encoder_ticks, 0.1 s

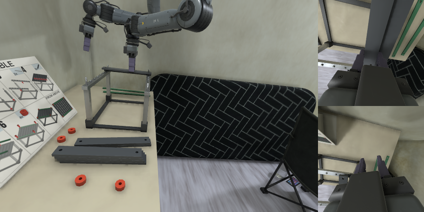R joints -17 4 2 114 14 -86 -14, 373 -312 302, 20 -10 -98, -1 -100 10, 36. L joints 0 3 -69 91 -19 -88 65, 153 -109 230, 0 0 -100, -39 -92 0, 39. Torso joints 757. Base. Camera 393 688 381, -44 -80 -40, -89 44 12
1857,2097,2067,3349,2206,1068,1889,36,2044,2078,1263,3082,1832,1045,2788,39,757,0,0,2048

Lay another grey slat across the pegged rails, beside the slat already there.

1857,2097,2067,3349,2206,1068,1889,36,2046,2078,1260,3077,1833,1051,2789,0,757,0,0,2048
